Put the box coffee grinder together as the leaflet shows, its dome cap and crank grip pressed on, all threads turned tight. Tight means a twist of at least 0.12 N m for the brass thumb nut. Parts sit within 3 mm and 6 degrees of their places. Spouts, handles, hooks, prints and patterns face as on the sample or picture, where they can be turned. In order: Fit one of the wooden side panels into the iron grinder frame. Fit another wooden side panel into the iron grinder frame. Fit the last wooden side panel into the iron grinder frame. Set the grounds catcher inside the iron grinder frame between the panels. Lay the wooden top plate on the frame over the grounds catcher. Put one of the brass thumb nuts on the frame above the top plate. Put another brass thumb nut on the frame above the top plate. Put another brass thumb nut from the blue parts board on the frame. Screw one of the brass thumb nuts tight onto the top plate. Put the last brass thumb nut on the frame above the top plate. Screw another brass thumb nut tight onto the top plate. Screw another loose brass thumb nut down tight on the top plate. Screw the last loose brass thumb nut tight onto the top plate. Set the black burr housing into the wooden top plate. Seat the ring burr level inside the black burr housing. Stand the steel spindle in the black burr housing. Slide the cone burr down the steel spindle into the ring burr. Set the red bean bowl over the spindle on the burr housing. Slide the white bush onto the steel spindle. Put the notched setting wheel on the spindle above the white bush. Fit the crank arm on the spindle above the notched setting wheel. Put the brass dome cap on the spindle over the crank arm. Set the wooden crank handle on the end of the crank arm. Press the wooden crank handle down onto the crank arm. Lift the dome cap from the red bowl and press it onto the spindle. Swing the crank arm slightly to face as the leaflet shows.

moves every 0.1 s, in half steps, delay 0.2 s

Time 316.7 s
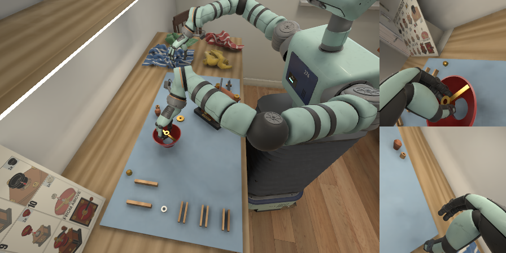C550 R487621468500600500407500465048t513509605i520570606m505570605e567575522 L481628352500600500558500581011t512475604i520453605m505450605e548581318

L551420542t503482494i498509497m500508497
L556426548500502500500t503481493m500508496e515424522
L560430550500504500500i497510496e525408529
L564430550m500509496e531402537
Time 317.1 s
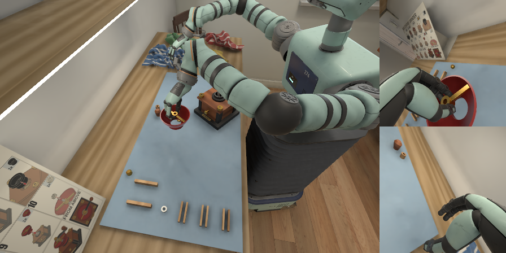C550 R487621468500600500407500465048t513509605i520570606m505570605e567575522 L490609360499600500560501580010t512474604i521453606m505450605e550568319

L566432552500502498500e535408543
L566434554500504498500e538418545
L566440554500504500500e544422549
L566444556500504500500e552424554
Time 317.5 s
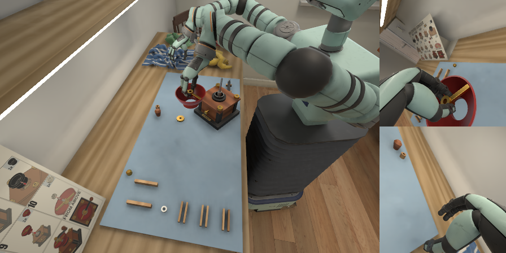C550 R487621468500600500407500465048t513509605i520570606m505570605e567575522 L503594372499600499562501579010t513474604i520452606m505450605e557546326

L568448558e550438552
L570458558500504498500
L570486558
L566516552502504500500
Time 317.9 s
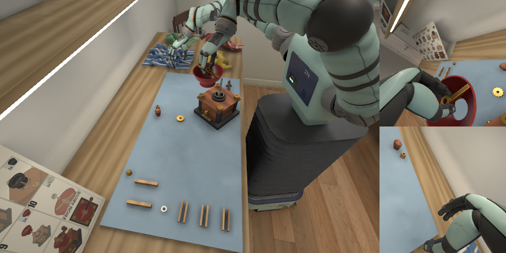C550 R487621468500600500407500465048t513509605i520570606m505570605e567575522 L518582385498600499564502577010t513474604i520452606m505450605e568530337

L541546533
L518564511
L506556500
L502536498e490508512
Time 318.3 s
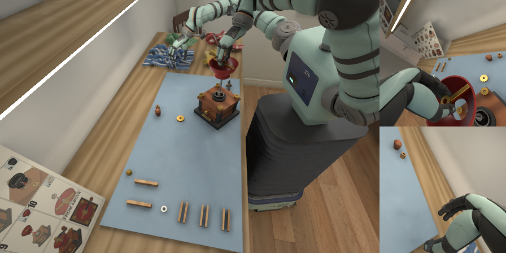C550 R487621468500600500407500464048t513509605i520570606m505570605e567575522 L530584395498600499566502575010t513474604i520452606m505450605e572526345

L502516498500500500500
hold
hold
hold
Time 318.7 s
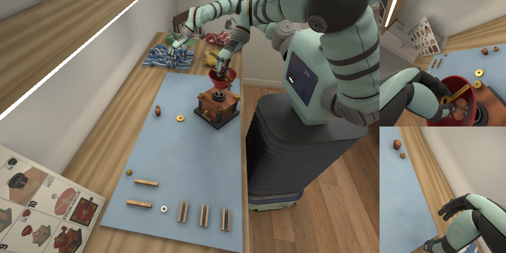C550 R487621468500600500407500464048t513509605i520570606m505570605e567575522 L530595396499600499566501575010t513474604i520452606m505450605e570527347

hold
hold
L504500498500500504500
L504502498500500508500
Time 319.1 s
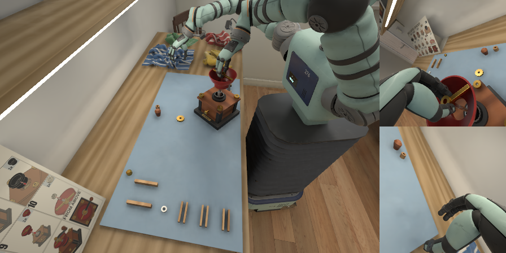C550 R487621468500600500407500465048t513509605i520570606m505570605e567575522 L531595396499600499566501575010t513474604i520452606m505450605e570527347

L502504498
L502504498502498504500
L502504498
L502504498500500500500
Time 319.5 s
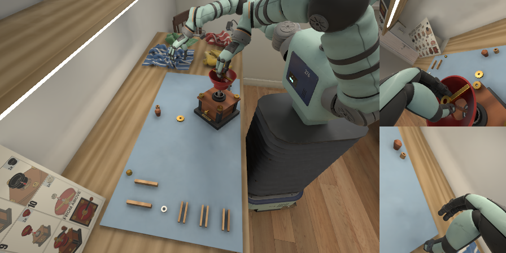C550 R487621468500600500407500465048t513509605i520570606m505570605e567575522 L531596396495600499566504575010t513474604i520452606m505450605e570527348

hold
hold
hold
L502512498
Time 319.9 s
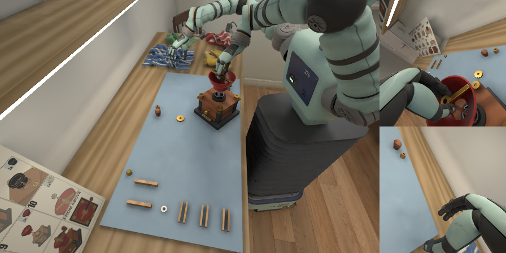C550 R487621468500600500407500465048t513509605i520570606m505570605e567575522 L530598396495600500565504576010t513474604i520452606m505450605e570528348

L502530500
L502538500
L502538498
L502530498e492510512
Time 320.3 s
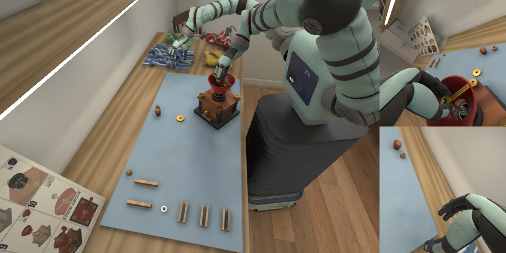C550 R487621468500600500407500465048t513509605i520570606m505570605e567575522 L530602396495600499565504576010t513474604i520452606m505450605e569529349

L504520498e498504512
L504508498
hold
hold
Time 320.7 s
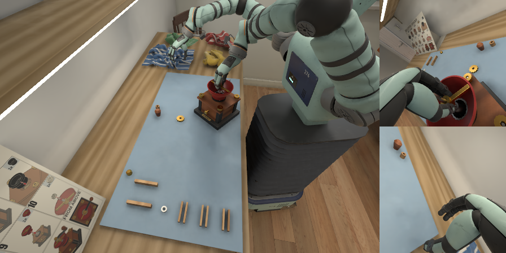C550 R487621468500600500407500464048t513509605i520570606m505570605e567575522 L530609396495600500565504576010t513474604i520452606m505450605e567531351

hold
Lt501491497i499505498m500505498
Lt500499500i500501500m500501500
Lt500501500i500499500m500499500
Lt500501500i500498500m500498500
Lt500501500i500498500m500497500
Lt500502500i500497500m500497500
Lt501507500i499489499m500493500
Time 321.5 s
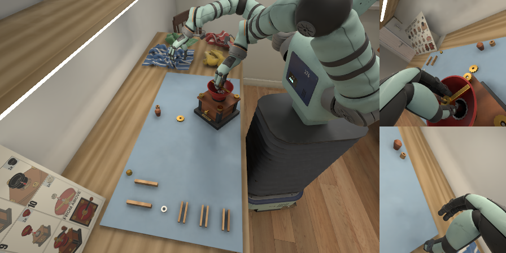C550 R487621468500600500407500465048t513509605i520570606m505570605e567575522 L530609396495600500565504576015t512476604i520450606m506448605e567531351

Lt501506500i500490499
Lt500503500i500493500
hold
L502490498
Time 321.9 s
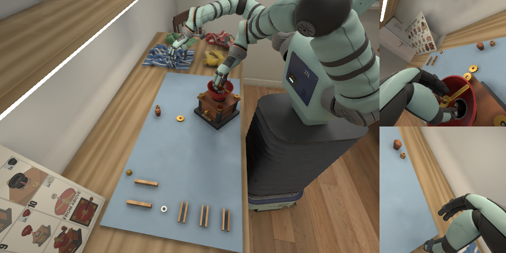C550 R487621468500600500407500465048t513509605i520570606m505570605e567575522 L530609396495600500565504576028t513482604i520441605m506441605e567531351

L504474498
L504454498
L502436500
L502426500
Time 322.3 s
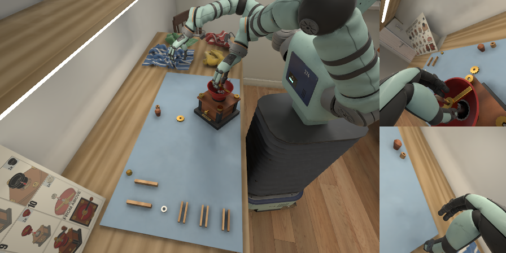C550 R487621468500600500407500465048t513509605i520570606m505570605e567575522 L530607396495600500565504576029t512481604i520440606m506440605e568530351

L504426498
L502436498
L502452498e508492496
L502470498
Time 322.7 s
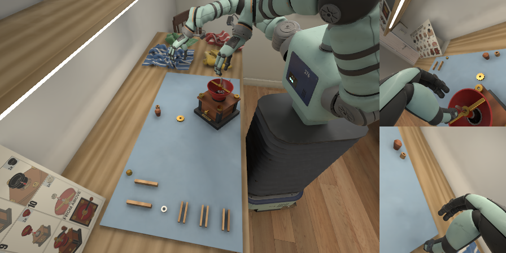C550 R487621468500600500407500465048t513509605i520570606m505570605e567575522 L530590396495600500565504576029t512481604i520440606m506440605e574524348

hold
hold
hold
hold
L500498498502502500500
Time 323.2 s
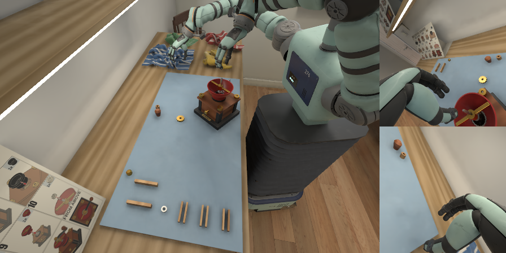C550 R487621468500600500407500465048t513509605i520570606m505570605e567575522 L530585396495600500565504576029t512481604i520440606m506440605e576522348

L492500500504506500500
L478502503506510498500e465528481
L464506501510516498500e449546468
L450508498514518498500e440558456
L436506488516518499500e436572446
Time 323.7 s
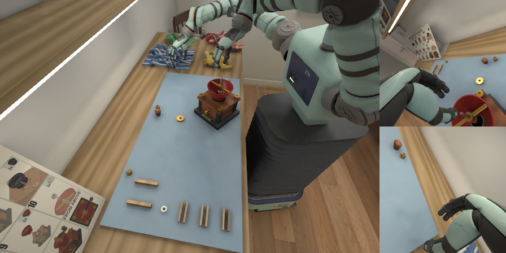C550 R487621468500600500407500465048t513509605i520570606m505570605e567575522 L528586397496600502569501573029t512481604i520440606m506440605e573525345

L423506473518516503500e436586436
L410514449520510505500e441602424
L399520421520502507500e451614418
Re496500498 L392530388516494509500e465624415
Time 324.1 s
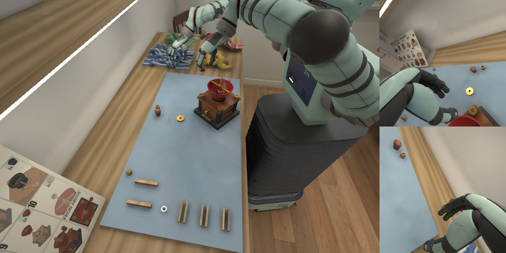C550 R487621468500600500407500464048t513509605i520570606m505570605e567575522 L513588395498599514578493563029t512481604i520440606m506440605e560540333

L395542355512484512500e481628415
L408558325504476510500e499630414
L429568302498470508500e515620419
L455578289492466504500e529612425
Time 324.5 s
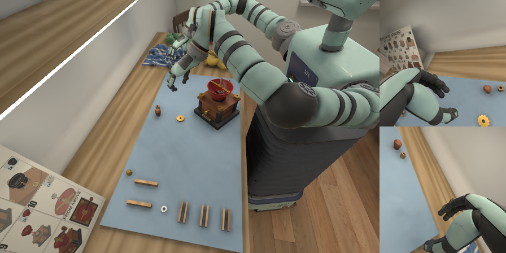C550 R487621468500600500407500465048t513509605i520570606m505570605e567575522 L489595372491596526576489565029t512481604i520440606m506440605e552566315

L481578289486466502500e538598435
L503574304482466499500e542582447
L520564327482470495500e541564459
L529550361484476495500e535550469
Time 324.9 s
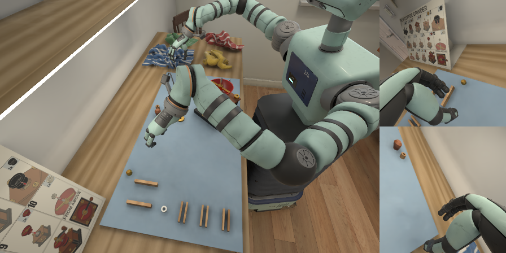C550 R487621468500600500407500465048t513509605i520570606m505570605e567575522 L478609333484597521561493579029t512481604i520440606m506440605e559589297

L527536399486482494500e525536479
L520520441490488496500e514520490
L509506478
L504498496
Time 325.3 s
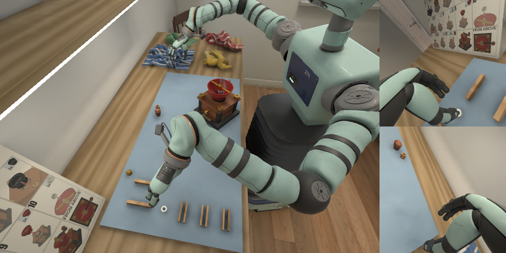C550 R487621468500600500407500465048t513509605i520570606m505570605e567574522 L482623295486599505542502591029t512481604i520440606m506440605e567600289

hold
L502496502
hold
Lt500502500i500497500m500502499
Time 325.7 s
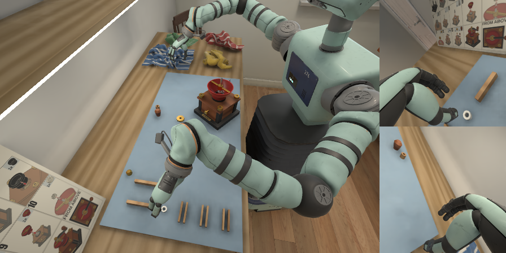C550 R487621468500600500407500465048t513509605i520570606m505570605e567575522 L483625292486599502540504591029t512481604i520440606m506440605e568601288

Lt500510501i498489501m499512491
Lt500520501i496479500m499521477
Lt500525499i496476498m499519467
Lt501521498i495482497m501511470
Lt500512498
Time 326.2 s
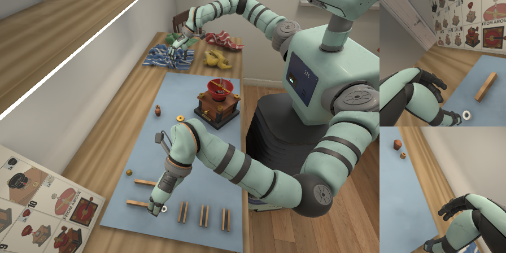C550 R487621468500600500407500464048t513509605i520570606m505570605e567575522 L483625292486599502540504591037t512490606i518429607m504453596e568601288

hold
Lm500500495
Lt500501500
hold
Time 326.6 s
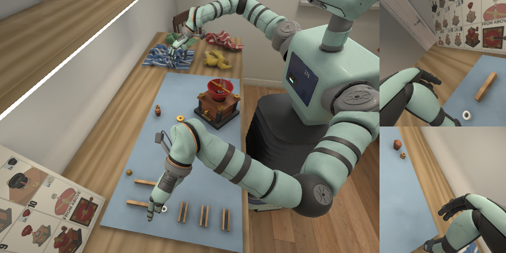C550 R487621468500600500407500465048t513509605i520570606m505570605e567575522 L483625292486599502540504591060t513510603i513411604m505463566e568601288

hold
L504512500t500498501i499505502
L504530500t500493501i499512496
L502548502t500490499i499516491
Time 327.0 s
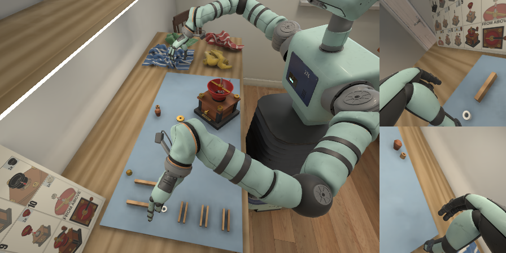C550 R487621468500600500407500465048t513509605i520570606m505570605e567575522 L483625292486599502540504591061t513511603i513411604m505463563e568601288

L502556502t500489494i500513487
L504548500t500488488i501509490
L504532500t500489488i501510495
L504514500t500489491i501510498
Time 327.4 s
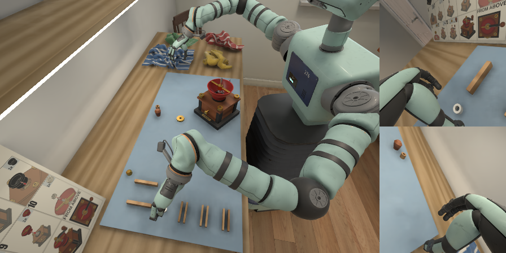C550 R487621468500600500407500465048t513509605i520570606m505570605e567575522 L483635292486599502540504591042t513500603i512429596m505463563e569606288

L502502500t501489496i501505500
Lt500494499
Lt500499499i501504499m500500499
Lt500502500i500502500
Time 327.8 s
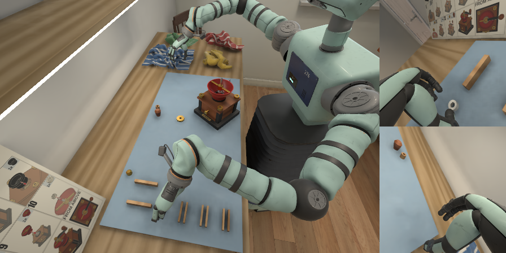C550 R487621468500600500407500465048t513509605i520570606m505570605e567574522 L483640292486599502540504591021t513485591i514439592m505463563e570608288

Lt501498500
hold
L504496502t501496500m500500501
Lt500499499i500502499m500501500
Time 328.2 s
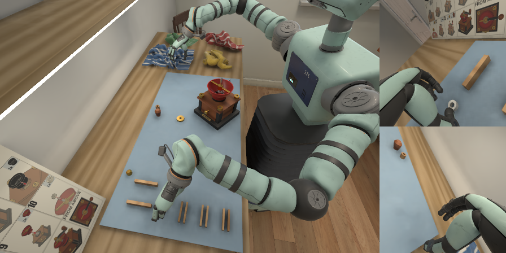C550 R487621468500600500407500465048t513509605i520570606m505570605e567575522 L483640292486599502540504591020t513485591i514441592m505463562e570608289

Lt500498500i500499500m500500501
L502496500i500499500
Lt500499500i500499500
L502504500
L502518500
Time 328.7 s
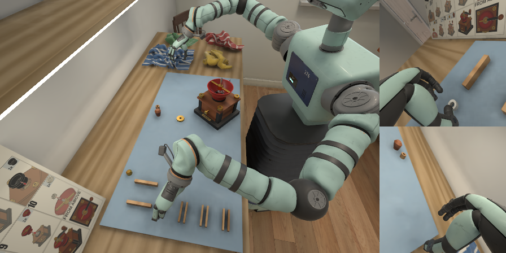C550 R487621468500600500407500465048t513509605i520570606m505570605e567575522 L483639293486599502540504591016t514481591i514441592m505463563e570608289

L502528500502500500500t500495500i500505500
L504530498
L504522500i501505500
Li501505500
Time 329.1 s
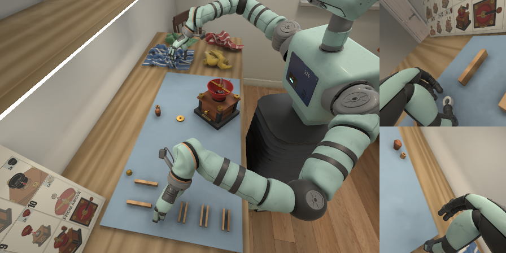C550 R487621468500600500407500465048t513509605i520570606m505570605e567575522 L483644293486599503540503591013t514479590i514443591m505463563e570610289

Li501505500
Lt500499500i500505500
L502498498t500497500i500505500
Lt500500499i500501499m500500499
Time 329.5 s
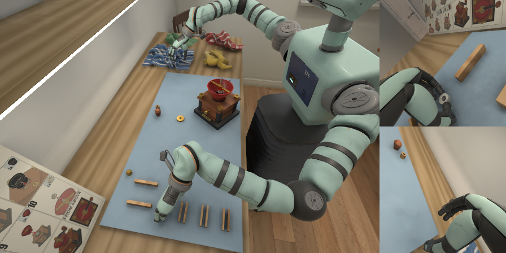C550 R487621468500600500407500465048t513509605i520570606m505570605e567575522 L483647293486599503540503592007t514475590i515448592m505463563e571611289

Lt501498499i501502498m500500498
Lt501496498i501504497m500500497
hold
Lt500495498i500505498m500500497
hold
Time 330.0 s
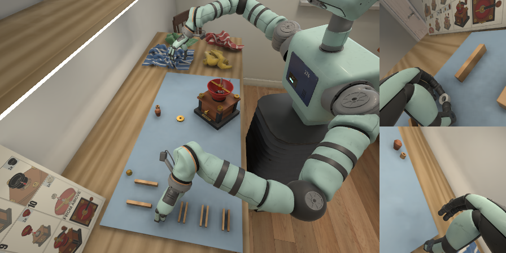C550 R487621468500600500407500465048t513509605i520570606m505570605e567575522 L483647292486599503540503592006t514475590i515450591m505463562e571611289

L502488502i501505498m500500497
L504470504
L508450514500506500500
L517434531500512500500m500500497
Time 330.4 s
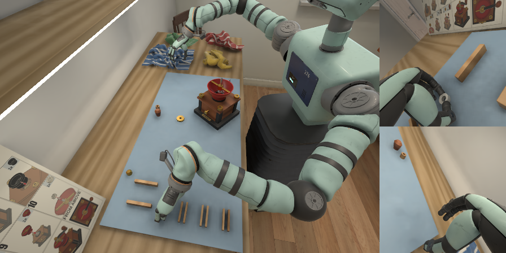C550 R487621468500600500407500465048t513509605i520570606m505570605e567575522 L483646293486599503540503591005t515474590i515450591m505463558e571611289

L526428551500516500500
L532430565500522498500
L535436575500526498500i501506498m500499498
L537440583500528498500
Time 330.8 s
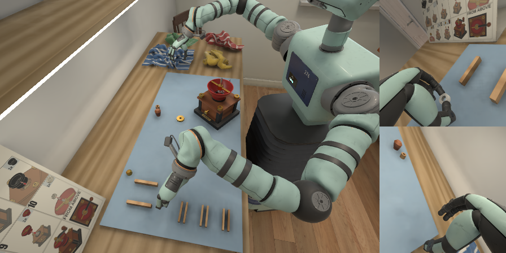C550 R487621468500600500407500465048t513509605i520570606m505570605e567574522 L486635297486599504546503589005t514474590i515450591m505463555e571607287

L541446585498528496500
L541450585500530496500
L541452587500530498500
L543454589500530498500
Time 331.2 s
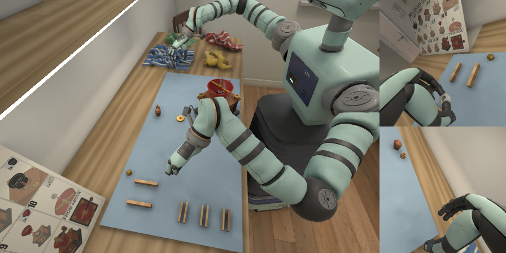C550 R487621468500600500407500465048t513509605i520570606m505570605e567575522 L494621317488599505564504577006t514474590i515450592m505462553e570602287

L543456591502530498500
L543458591502532498500
L543460591502532498500
L543460591502532498500e469472533
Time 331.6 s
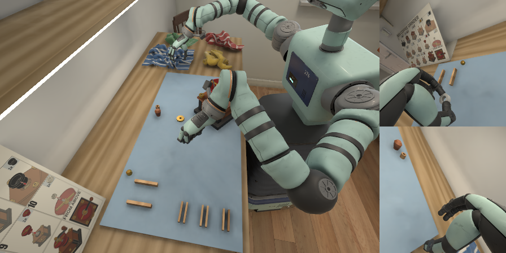C550 R487621468500600500407500465048t513509605i520570606m505570605e567575522 L503611336490599507580504560006t514474590i515450592m505462553e566595289

L543460591502532498500e467474539
L543462593502532498500e467474543
L543464593502532500500e468474547
L545466593502532500500e466480551
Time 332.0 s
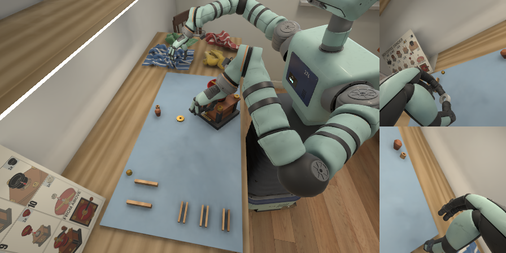C550 R487621468500600500407500465048t513509605i520570606m505570605e567575522 L512603356493599509592503539006t514474590i515450592m505462553e560587295

L545472593502532500500e466486557
L543476595502532500500e468488559
L543484589504530500500e470500563
L541496581504528500500e474516559
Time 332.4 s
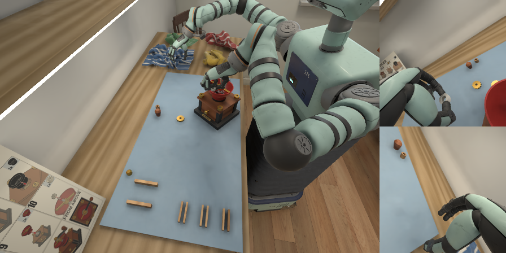C550 R487621468500600500407500465048t513509605i520570606m505570605e567575522 L520597374495599510598503519006t514474590i515450592m505462553e553581306

L532510561502522500500e480526547
L519520533502512500500
L508520512502506500500
L504506502
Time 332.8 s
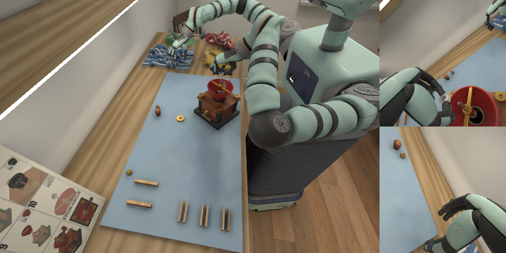C550 R487621468500600500407500465048t513509605i520570606m505570605e567574522 L530596394498599512600503496006t514474590i515450592m505462553e548581319

hold
hold
hold
L502498498500500502500
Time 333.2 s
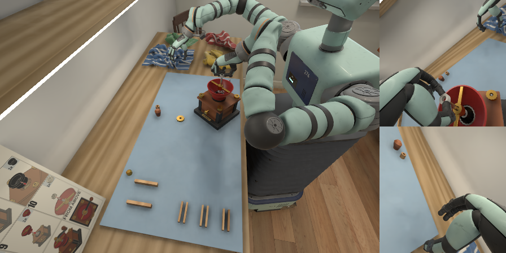C550 R487621468500600500407500464048t513509605i520570606m505570605e567575522 L530599396498599513600503493006t514474590i515450592m505462553e547584320

L502500496500500504500
L502504496500500504500
L504506496500500506500
L504514498
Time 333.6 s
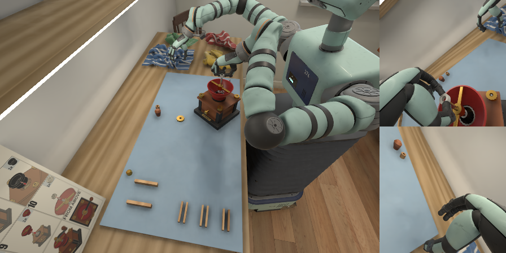C550 R487621468500600500407500465048t513509605i520570606m505570605e567575522 L530599396497599513600504493006t514474590i515450592m505462553e547585320

L502522498
L502526498
L504526498e500536502
L504522498e502534504
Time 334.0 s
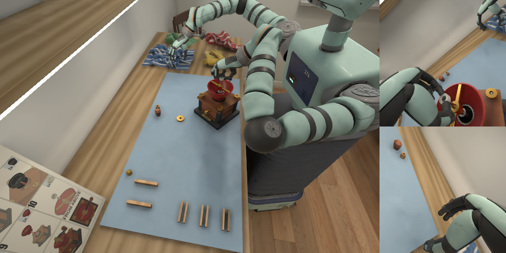C550 R487621468500600500407500465048t513509605i520570606m505570605e567575522 L530603396494599513600507493006t514474590i515450592m505462553e547588319

L502516498
L502506498
L504502500
L504498500
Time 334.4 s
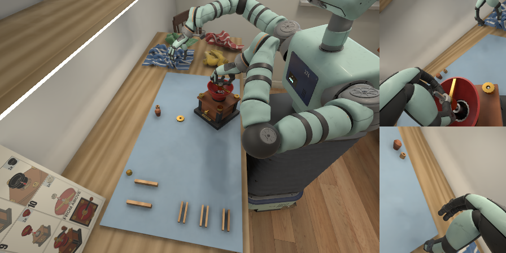C550 R487621468500600500407500465048t513509605i520570606m505570605e567574522 L530608396494599513600507493006t514474590i515450592m505462553e548594319

hold
hold
hold
L502496496
hold
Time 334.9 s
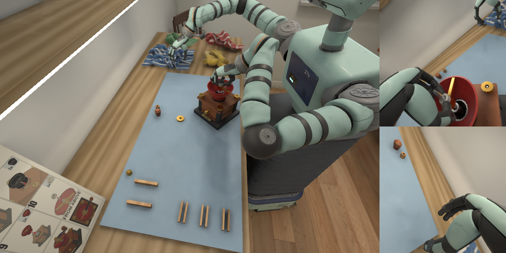C550 R487621468500600500407500465048t513509605i520570606m505570605e567574522 L530609396494599513600507493006t514474590i515450592m505462553e548594319

Lt501496499i501506496
hold
hold
Lt500498499i501503499
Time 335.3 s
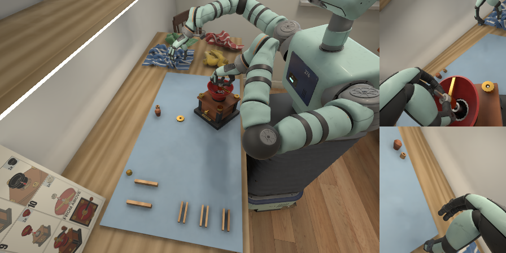C550 R487621468500600500407500465048t513509605i520570606m505570605e567574522 L530609396494599513600507493006t515475590i515450592m505462553e548594319

L504498498t499500500i500500501
Lt500501500i500499501
Lt499502500i499498500
Lt500503500i500497499
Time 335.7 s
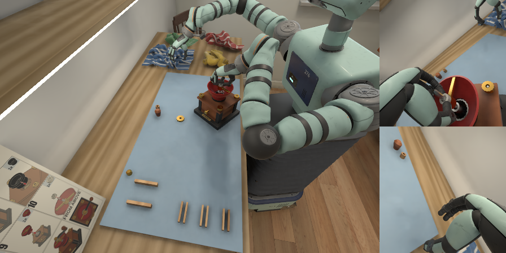C550 R487621468500600500407500465048t513509605i520570606m505570605e567574522 L530609396494599513600507493006t515475590i516450592m505462553e548594319

Lt500503500
Lt499504500i499494500m500501503
Lt500502500i499495500m500500505
Lm500500505
